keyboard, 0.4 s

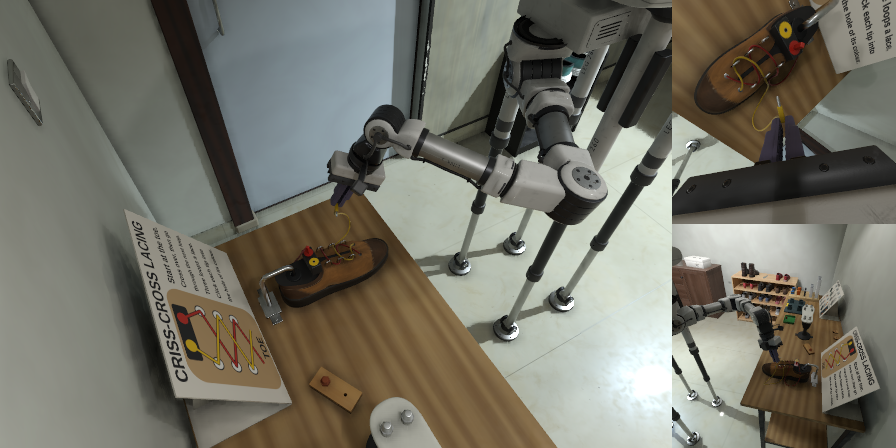R -38 754 674, -44 90 0, -90 -44 -7, 6. Camera 1734, -4 78 63, 100 6 0

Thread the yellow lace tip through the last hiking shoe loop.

> a14 f34 s42 i10 q1 l3 x6
